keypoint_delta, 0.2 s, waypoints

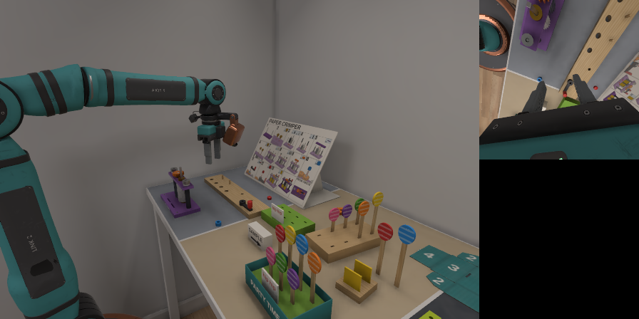R -102 284 907, -1 100 0, 39 0 92, 53. Base. Camera 1281, -1 31 95, 100 4 0

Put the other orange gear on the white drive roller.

R608501460508500497497501501
